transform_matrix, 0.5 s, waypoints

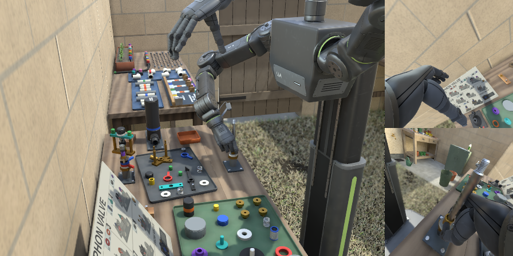R 286 -67 914, -37 -1 -93, 0 100 -1, 8, tips 14 24 91, 15 52 92, 5 38 53, -9 35 47, -18 35 43. L 543 340 1383, 0 0 -100, -100 0 0, 81, tips 13 10 103, 18 -89 104, 3 -90 105, -11 -90 102, -24 -88 86. Base. Camera 745 993 1522, -25 -88 -40, -96 28 -3
right matrix: -0.930 -0.005 -0.368 0.286 0.001 1.000 -0.015 -0.067 0.368 -0.014 -0.930 0.914; gripper: 0.008; thumb: 0.014 0.024 0.091; index: 0.015 0.052 0.092; middle: 0.005 0.038 0.053; ring: -0.009 0.035 0.047; little: -0.018 0.035 0.043
left matrix: 0.000 -1.000 -0.003 0.543 -1.000 0.000 0.000 0.340 0.000 0.003 -1.000 1.383; gripper: 0.081; thumb: 0.013 0.010 0.103; index: 0.018 -0.089 0.104; middle: 0.003 -0.090 0.105; ring: -0.011 -0.090 0.102; little: -0.024 -0.088 0.086
base: 0.000 0.000 0.000

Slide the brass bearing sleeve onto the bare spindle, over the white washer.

right matrix: -0.930 -0.005 -0.368 0.286 0.000 1.000 -0.015 -0.067 0.368 -0.014 -0.930 0.914; gripper: 0.011; thumb: 0.014 0.022 0.091; index: 0.015 0.054 0.092
left matrix: -0.001 -1.000 -0.002 0.542 -1.000 0.001 0.001 0.340 -0.001 0.002 -1.000 1.383
